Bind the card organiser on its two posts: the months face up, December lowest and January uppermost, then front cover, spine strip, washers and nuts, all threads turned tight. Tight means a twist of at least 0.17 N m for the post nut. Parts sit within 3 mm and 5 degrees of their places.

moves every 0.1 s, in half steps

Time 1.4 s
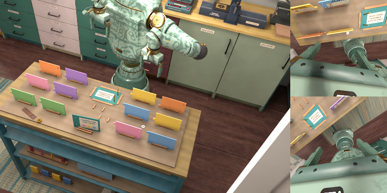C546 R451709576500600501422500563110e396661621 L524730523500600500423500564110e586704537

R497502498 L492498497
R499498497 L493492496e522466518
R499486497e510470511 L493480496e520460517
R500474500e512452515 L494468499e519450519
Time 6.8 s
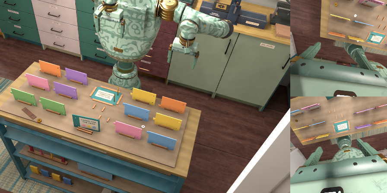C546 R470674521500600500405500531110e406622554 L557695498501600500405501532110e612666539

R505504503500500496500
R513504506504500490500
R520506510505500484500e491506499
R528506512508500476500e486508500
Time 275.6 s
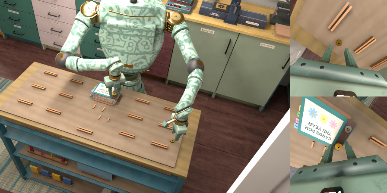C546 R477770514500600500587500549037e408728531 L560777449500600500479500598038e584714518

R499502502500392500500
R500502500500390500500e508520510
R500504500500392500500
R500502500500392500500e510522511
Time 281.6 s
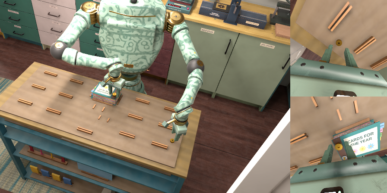C546 R477771514500600500410500543037e406707522 L560777449500600500479500598038e584715518

R500502500500454500500e498510503
R500502500500424500500
R502502501500402500500
R502502501499394502500e502516504
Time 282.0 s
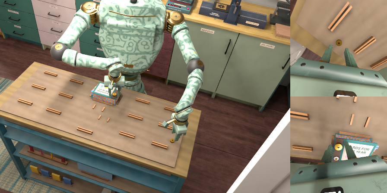C546 R477771514500600500400500493037e406709523 L560777449500600500479500598038e584714518

R502502501499392502500
R501502503500392500500
R501502503502392501500e501518506
R502502501502392501500
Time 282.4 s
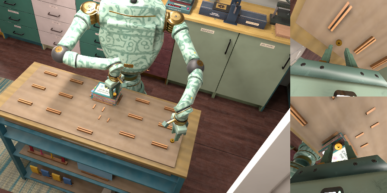C546 R477771514500600500438500422037e406714525 L560777449500600500479500598038e584714518

R502502501500392500500
R501502503500390500500
R499502502500392500500e500518507
R499502502500392500500
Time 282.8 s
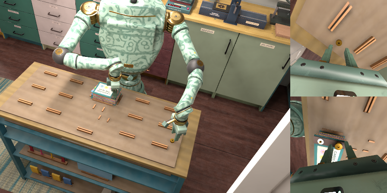C546 R477771514500600500516500401037e406718526 L560777449500600500479500598038e584714518

R499504502500392500500
R501502503500390500500e503518507
R501502503499392502500
R499502502499392502500
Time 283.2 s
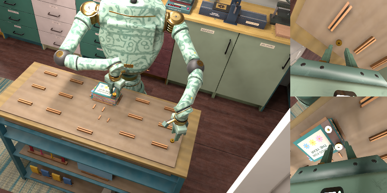C546 R477771514500600500588500453037e407723528 L560777449500600500479500598038e584715518

R500502500500392500500e504520509
R499502502500392500500
R497502501500392500500
R498502499500392500500e505520510
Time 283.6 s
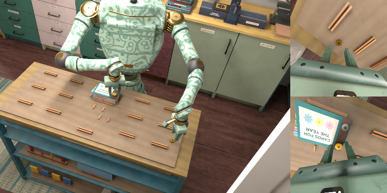C546 R477771514500600500597500523037e407727530 L560777449500600500479500598038e584715518

R499504502500392500500
R499502502500390500500
R500502500500392500500e511520509
R500502500500392500500
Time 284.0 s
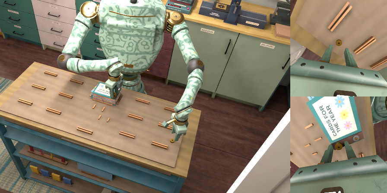C546 R477771514500600500539499592037e409733533 L560777449500600500479500598038e584715518

R500502500500396500500
R500502500499416502500e509516508
R500504500499440502500
R501504503500468500500
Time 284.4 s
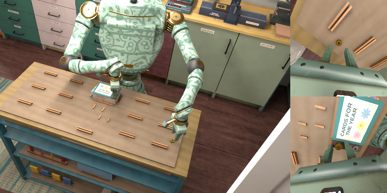C546 R477771514500600500483500599037e411737535 L560777449500600500479500598038e584715518

R499502502500490500500
hold
R500502500
R500502500500500500478
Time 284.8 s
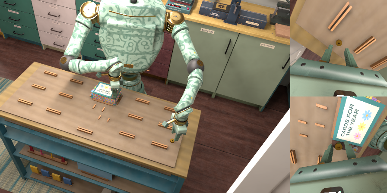C546 R477771514500600500481500598036e411737536 L560777449500600500479500598038e584715518

hold
R500500500
hold
R500500500500500500493
R499500502500500500504
R499500502500504500500
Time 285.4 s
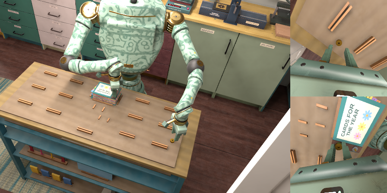C546 R477771514500600500482500598022e411737536 L560777449500600500479500598038e584715518

R500502500500524500500
R502502501500546500500
R499500502500574500500
R499500502500596500500e492476486
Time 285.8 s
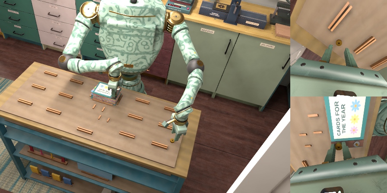C546 R477771514500600500525500597022e409734534 L560777449500600500479500598038e584715518

R500500500500604500500
R502500501500604500500
R502500501498606499500e492474486
R500500500498606499500
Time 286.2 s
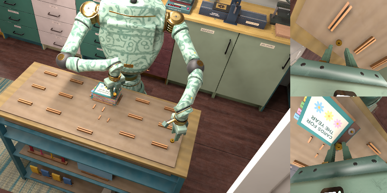C546 R477771514500600500587500549022e408730531 L560777449500600500479500598038e584715518

R500500500500606500500
R500500500499606502500e497474486
R500500500499606502500
R500500500499606502500
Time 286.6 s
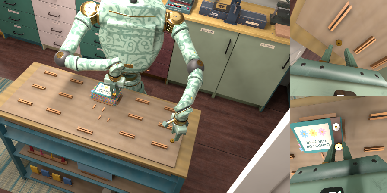C546 R477771514500600500596500471022e407725529 L560777449500600500479500598038e584715518

R501500498498608499500e497474489
R501500498498606499500
R499500497499606502500
R499500497499606502500e499478490
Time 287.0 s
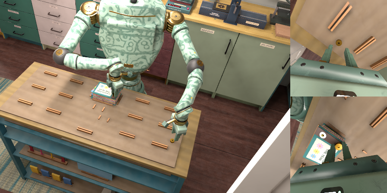C546 R477771514500600501545501411022e406720527 L560777450500600500479500598038e584714518

R498500499497606501500
R498500499497606501500
R498500499498606499500
R498500499497606501500e498478492
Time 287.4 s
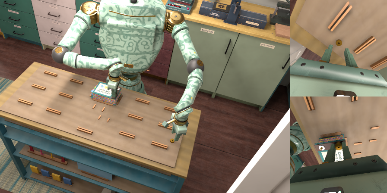C546 R477771514500600501466501406022e406716525 L560777449500600500479500598038e584714518

R498500499497606501500
R498500499497608501500
R498500499497606501500
R498500499499606502500e500478493
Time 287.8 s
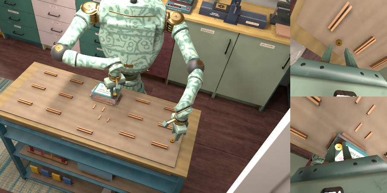C546 R477771514500600500413501451022e406711524 L560777449500600500479500598038e584715518

R498500499500606500500
R498500499499602502500
R498500499499584502500
R498500499499560502500
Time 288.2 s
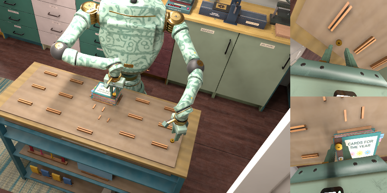C546 R477771514500600501404500528022e406708523 L560777449500600500479500598038e584714518

R498500499497532501500
hold
hold
R500500500500500500515
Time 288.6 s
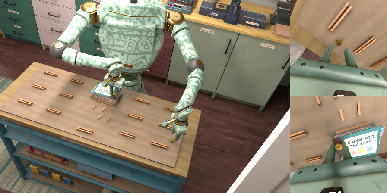C546 R477771514500600500407500537022e406707522 L560777449500600500479500598038e584715518

hold
hold
hold
R499502502499496502500
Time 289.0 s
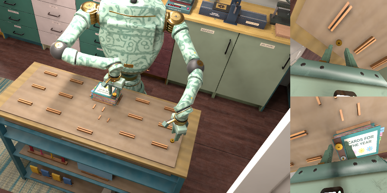C546 R477771514500600500407500537037e406706522 L560777449500600500479500598038e584715518

R499502502500476500500e499504502
R500502500500454500500
R502502501502428501500
R502502501502406501500e502516504
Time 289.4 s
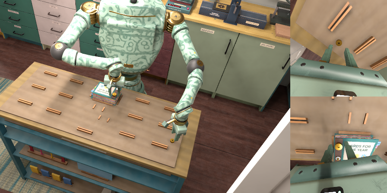C546 R477771514500600500400500504037e406708523 L560777449500600500479500598038e584715518

R502502501500396500500
R501502503500396500500
R501502503500394500500e500516504
R502502501500394500500
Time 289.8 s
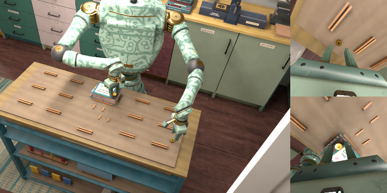C546 R477771514500600500427501431037e406713524 L560777449500600500480500598038e584715518

R500502500499396502500
R499502502499396502500e503518507
R501502503500394500500
R501502503500394500500
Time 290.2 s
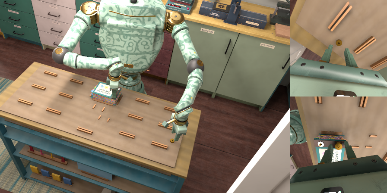C546 R477771514500600500509500400037e406717526 L560776449500600500479500598038e584714518

R499502502500396500500
R499502502500396500500e503518507
R499502502500396500500
R501502503499396502500
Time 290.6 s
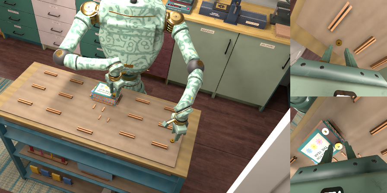C546 R477771514500600500577500437037e406721527 L560777449500600500479500598038e584715518

R499502502499396502500e505518508
R500502500502394501500
R499504502502396501500
R499502502500396500500e504518509
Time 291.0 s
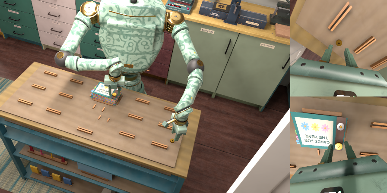C546 R477771514500600500599500511037e407725529 L560777449500600500479500598038e584714518

R499502502500396500500
R500502500500394500500
R500502500500396500500e505520510
R499502502500396500500
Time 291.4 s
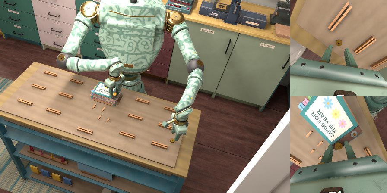C546 R477771514500600500561500579037e408730532 L560777449500600500479500598038e584714518

R499502502500394500500
R500502500500400500500e508520510
R500504500500418500500
R500504500500440500500
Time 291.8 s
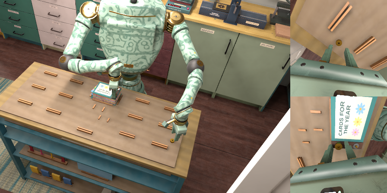C546 R477771514500600500497500600037e410735535 L560777449500600500479500598038e584715518

R500502500500468500500
hold
hold
R500502500500500500478
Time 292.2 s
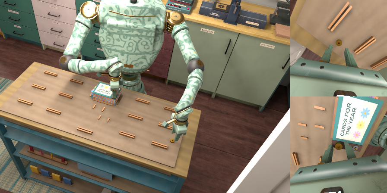C546 R477771514500600500488500599037e410736535 L560777449500600500479500598038e584715518

hold
hold
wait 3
R500502500500504500500
R500502500500524500500
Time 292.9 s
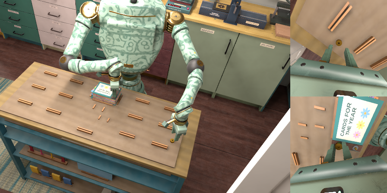C546 R477771514500600500489500599023e410736535 L560777449500600500479500598038e584715518

R499502502500548500500
R499502502500574500500e495484490
R501502503500596500500
R502502501500604500500
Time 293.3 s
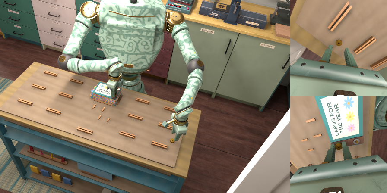C546 R477771514500600500541500591023e409733533 L560777449500600500479500598038e584715518

R502502501500606500500e492474486
R500502500498606499500
R500502500498608499500
R500502500500608500500e496476488
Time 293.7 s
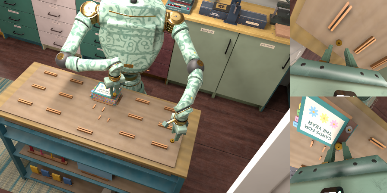C546 R477771514500600500594500534023e407728530 L560777449500600500479500598038e584715518

R500502500500602500500
R500502500500576500500
R500502500500550500500
R500502500500540500500
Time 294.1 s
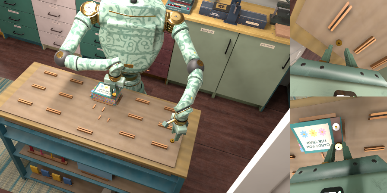C546 R477771514500600501597500476023e407724529 L560777449500600500479500598038e584715518

R500502500500538500500
R500502500498536499500
R500502500498536499500
R500502500500536500500e501496498
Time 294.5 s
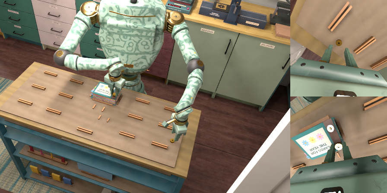C546 R477771514500600500587500450023e406722528 L560777449500600500479500598038e584715518

R500502500500536500500
R500502500498536499500
R500502500498536499500
R500502500500536500500
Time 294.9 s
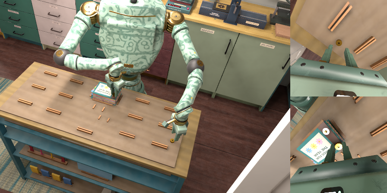C546 R477771514500600501573500432023e406721527 L560777449500600500479500598038e584714518

R500502500498536499500
R500502500498536499500
R500502500498536499500
R500502500498536499500
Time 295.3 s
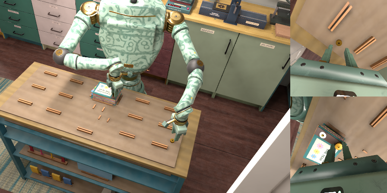C546 R477771514500600501550500413023e406720527 L560777449500600500479500598038e584714518

R498502499498536499500
R498502499497536501500
R498502499497538501500
R499502497498538499500
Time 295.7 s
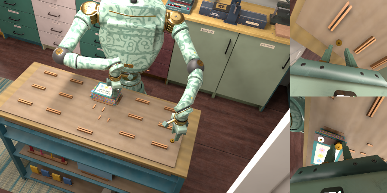C546 R477771514500600500524500403023e406718526 L560777449500600500479500598038e584714518

R498502499498536499500e498496499
R498502499497536501500
R498502499499536502500
R498502499500536500500
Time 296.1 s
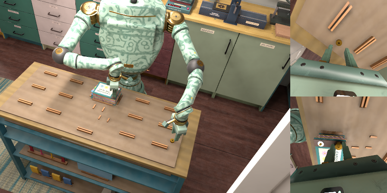C546 R477771514500600501498501400023e406717526 L560777449500600500479500598038e584715518

R498502499498538499500
R498502499498538499500
R500502500500486500500
hold
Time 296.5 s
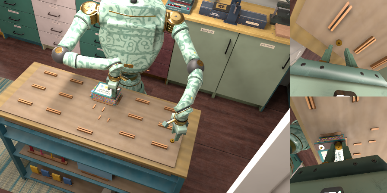C546 R477771514500600501485501401023e406716525 L560777449500600500479500598038e584715518

hold
hold
hold
R500502500500504500500
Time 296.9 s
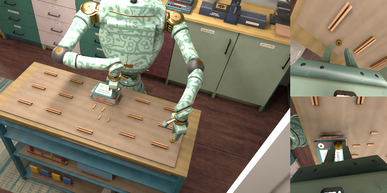C546 R477771514500600501490501401023e406716525 L560777449500600500479500598038e584715518

R500502500500512500500
R500502500500522500500
R500502500500530500500
R500502500500532500500
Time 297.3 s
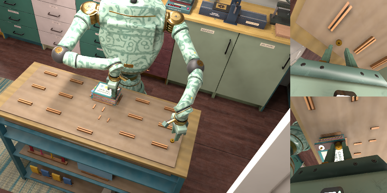C546 R477771514500600501476501403023e406715525 L560777449500600500479500598038e584715518

R500502500500532500500
R500502500500526500500
R500502500500518500500
R500502500500512500500
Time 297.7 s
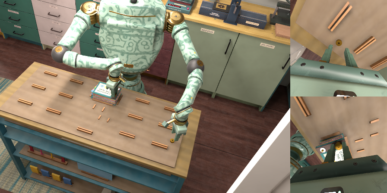C546 R477771514500600501459501409023e406714525 L560777449500600500479500598038e584715518

hold
hold
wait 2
R500502500500506500500
R500502500500512500500
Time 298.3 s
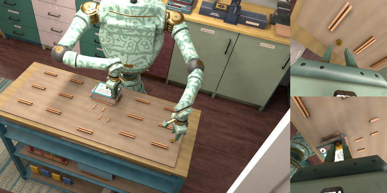C546 R477771514500600501457501410023e406714524 L560777449500600500479500598038e584715518

R500502500500520500500e500500500
R500502500500524500500
R500502500500522500500
R500502500500516500500
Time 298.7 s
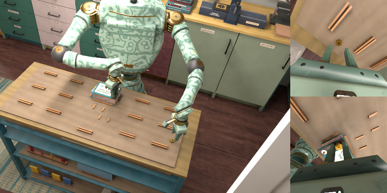C546 R477771514500600501444501417022e406714525 L560777449500600500479500598038e584715518

R500502500500510500500
hold
hold
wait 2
R499502502500506500500
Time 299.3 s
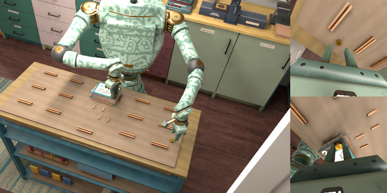C546 R477771514500600501441501419022e406714524 L560777449500600500479500598038e584715518

R499502502499512502500
R500502500499520502500
R500502500500524500500
R499502502500522500500
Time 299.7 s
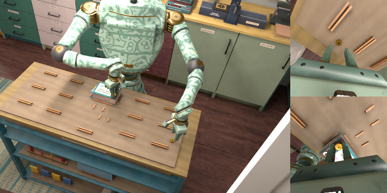C546 R477771514500600501432501427022e406713524 L560777449500600500479500598038e584715518

R499502502500516500504
hold
hold
hold
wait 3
